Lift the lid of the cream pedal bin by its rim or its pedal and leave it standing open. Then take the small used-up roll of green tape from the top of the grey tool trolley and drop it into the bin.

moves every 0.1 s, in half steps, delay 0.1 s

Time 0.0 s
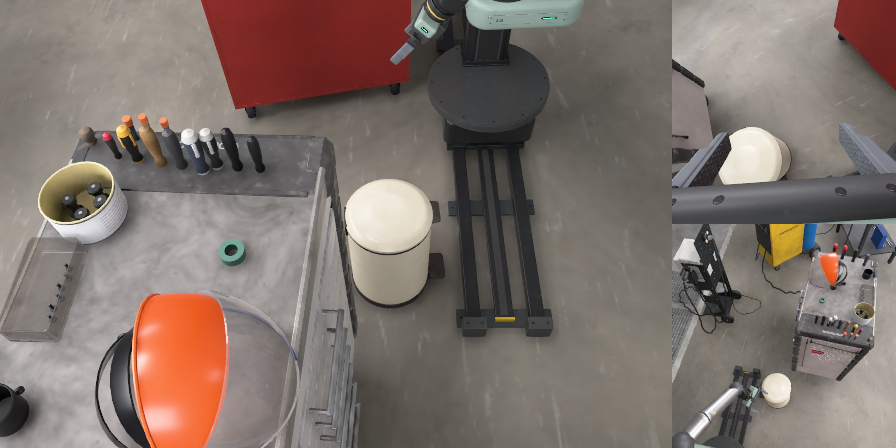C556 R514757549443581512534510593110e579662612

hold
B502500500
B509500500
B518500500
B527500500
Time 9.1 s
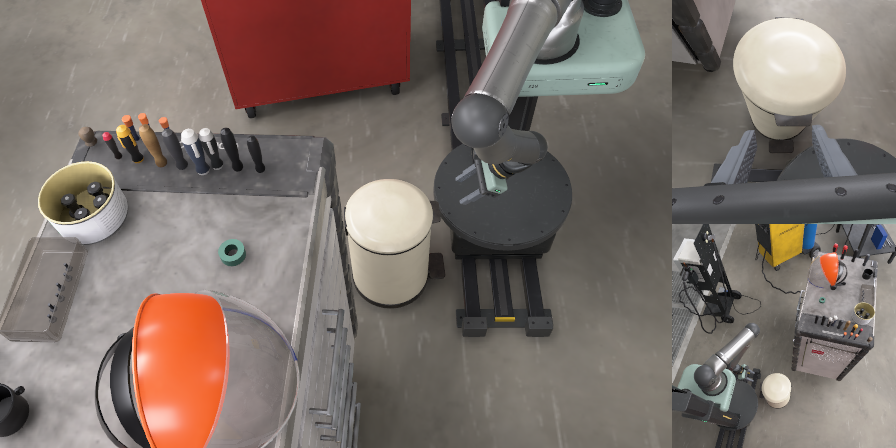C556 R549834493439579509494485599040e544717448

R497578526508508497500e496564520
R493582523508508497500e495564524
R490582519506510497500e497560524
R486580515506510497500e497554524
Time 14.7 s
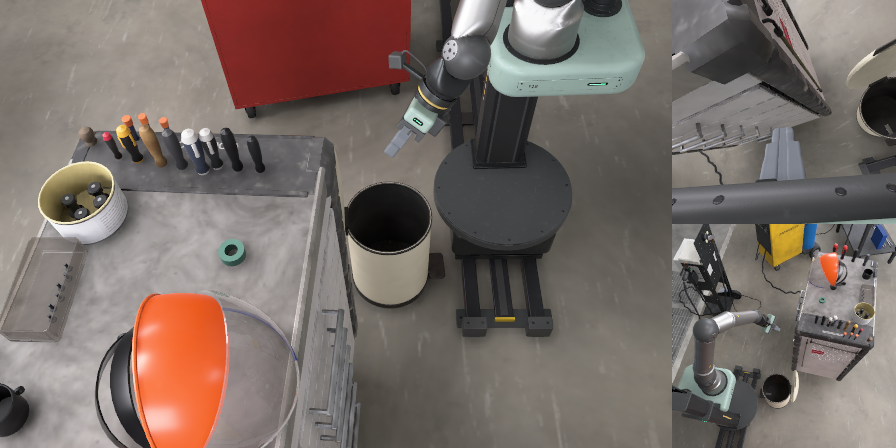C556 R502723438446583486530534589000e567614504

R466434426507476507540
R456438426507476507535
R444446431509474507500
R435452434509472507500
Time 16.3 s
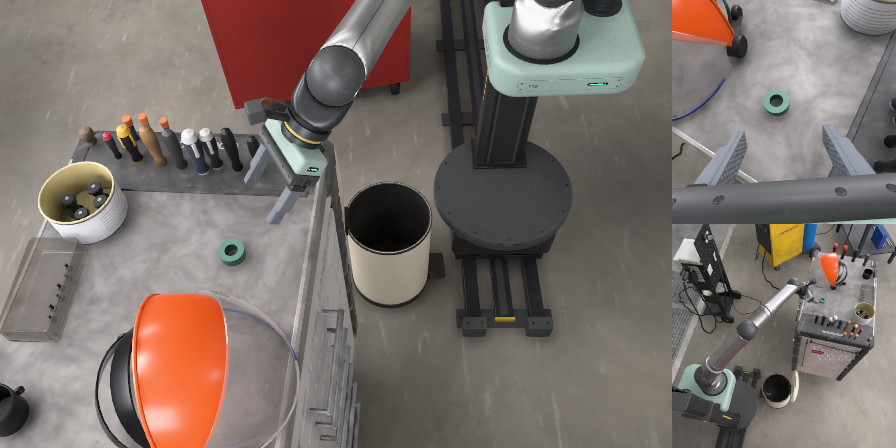C556 R451691391444578471455500589076e532642485

R482522486
R463544472
R452560462
R454558464
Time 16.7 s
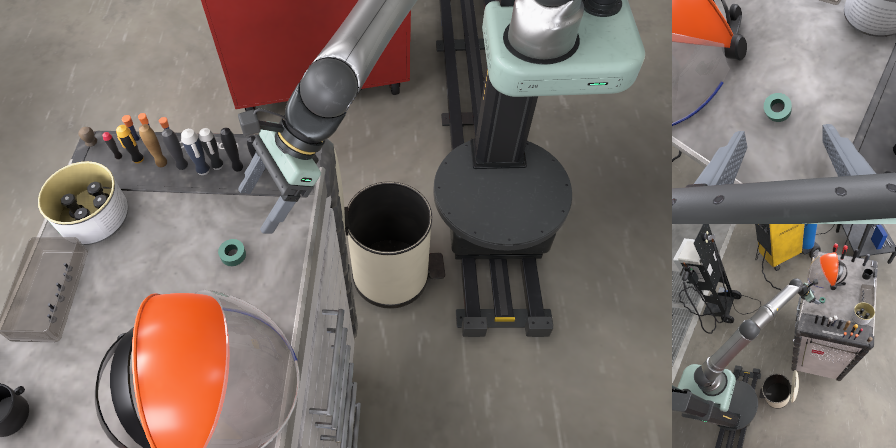C556 R446696388444578471455500589076e530648481

R459552473
R468540480
R475528487
R483524490500500502500
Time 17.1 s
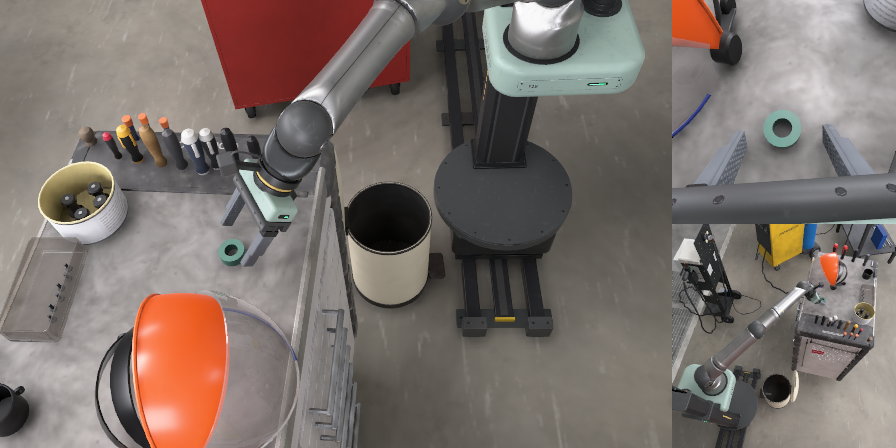C556 R438707382444578471455500589076e525666471

R491512495
hold
hold
R500500500500500500460
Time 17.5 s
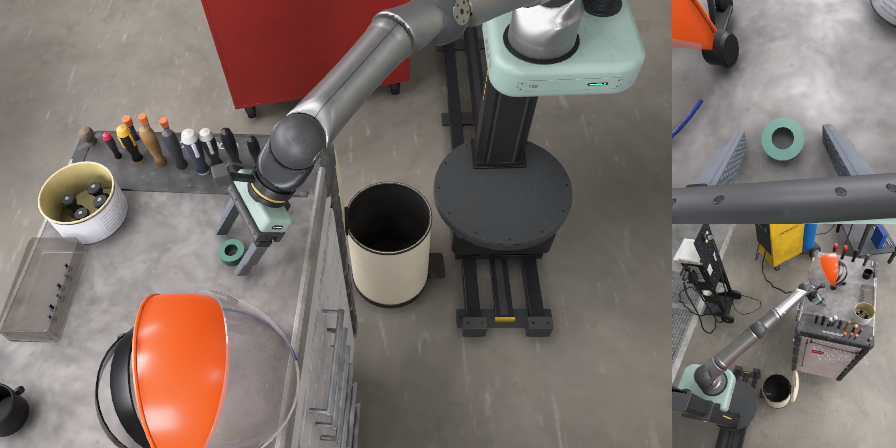C556 R435710381443577471455500589076e525671468

R500500500500500500460
R500500500500500500460
R500500500500500500490
R500494500500500500490
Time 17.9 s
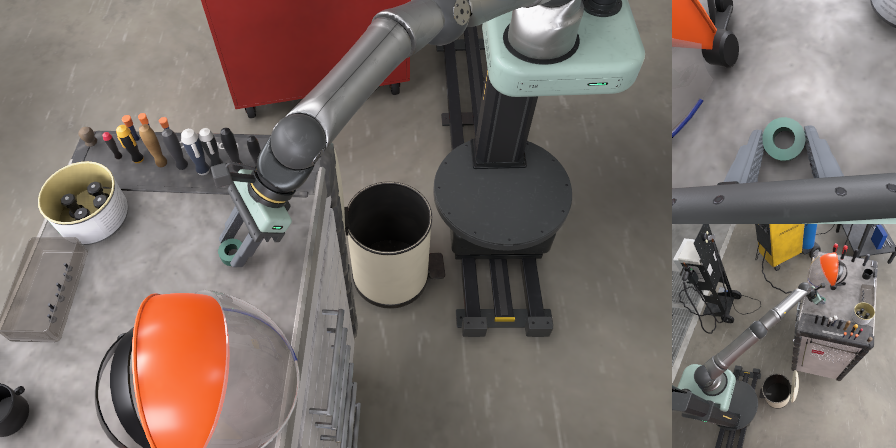C556 R435710381443577471455500589040e525671468

R504470502500500500490
R511442505
R526422517
R537420526
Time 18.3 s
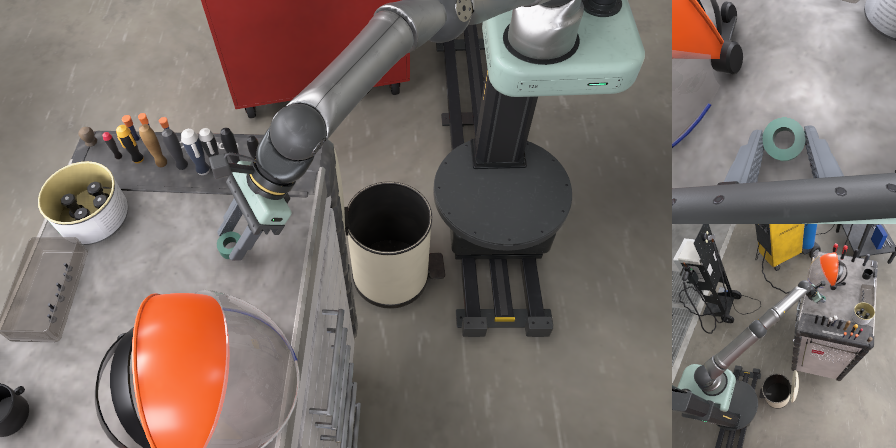C556 R436703381443577471455500589040e526669468

R540436533
R537460528
R522482517
R507494505
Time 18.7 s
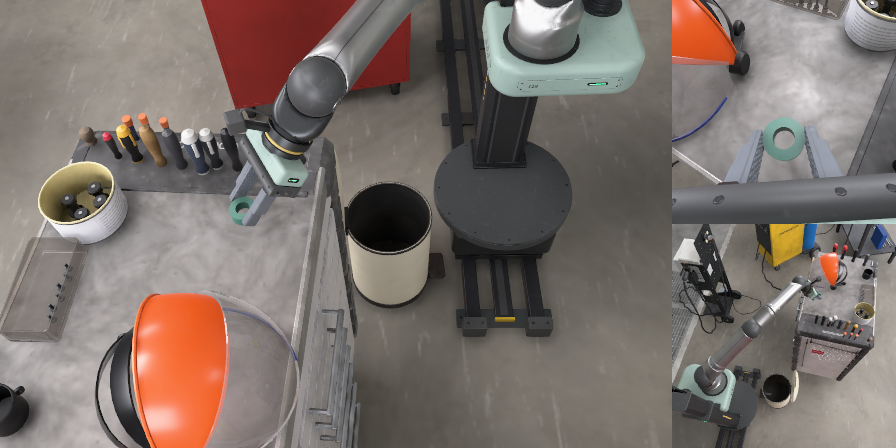C556 R445690387443577471455500589040e530650478

hold
hold
hold
R500500500
R520496504500502500500
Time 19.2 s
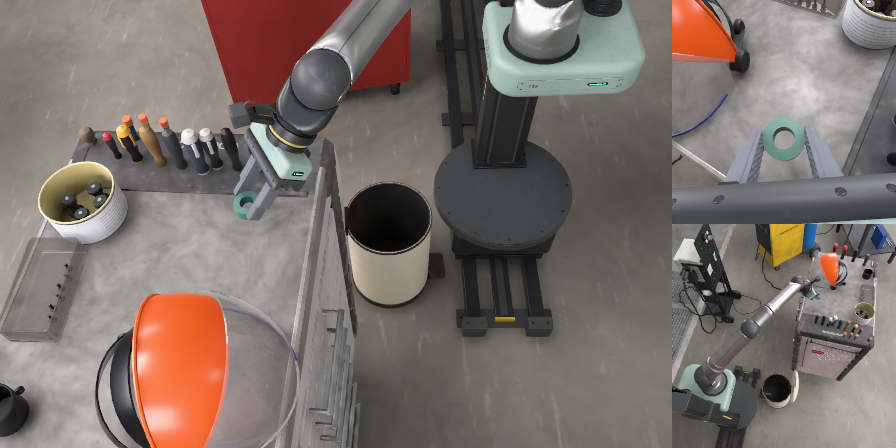C556 R445689388443577471455500589040e530648479

R553486514498504498500e523452531
R580482523498506496500e537432543
R593490531500506496500e549426544
R599506536500506496500
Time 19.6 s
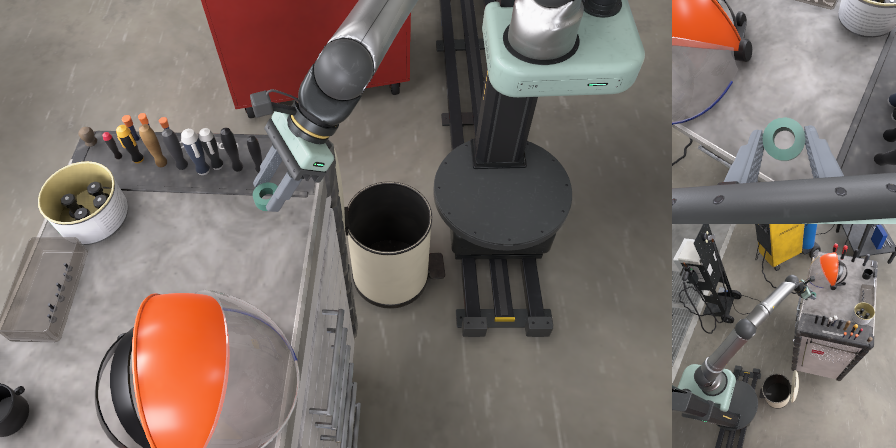C556 R453687390443577472457501590040e535639485

R596520543499508494500
R587534548501508494500
R579550551502506496500
R568562554500506496500
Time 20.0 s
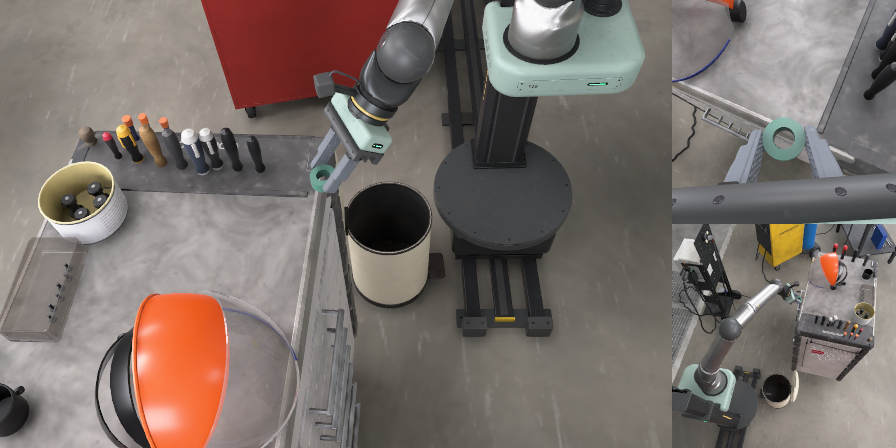C556 R474689399444579474462503592040e548624495

R558570557500506496500
R548578556502506496500
R542582555502506496500
R533582558502506496500
